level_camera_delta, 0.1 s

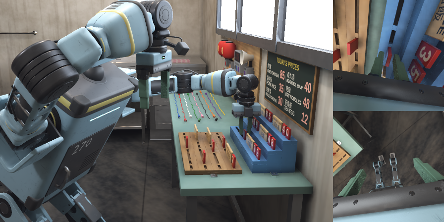R -31 208 868, 0 100 0, -41 0 -91, 110. L 329 478 1382, 0 100 0, 100 0 2, 22. Base. Camera 541, 0 27 96, 100 1 0

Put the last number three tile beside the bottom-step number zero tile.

L499488500500500500500 B500500500
